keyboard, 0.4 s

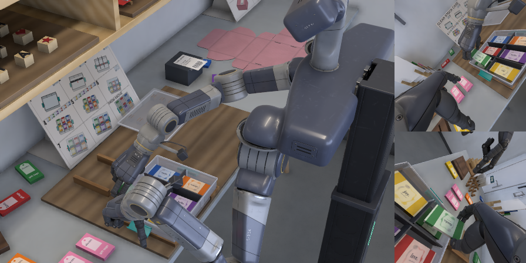R -208 1080 1112, -35 92 19, -48 1 -88, 45, tips 16 15 124, 23 75 125, 7 75 126, -10 43 56, -22 42 51. L -168 1013 898, 0 100 0, 65 0 -76, 96, tips 15 12 123, 23 -105 125, 6 -107 125, -10 -40 67, -21 -39 59. Base. Camera 1188, 0 62 79, 100 0 0

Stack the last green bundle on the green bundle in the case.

R> d4 f24 s3 q1 x15
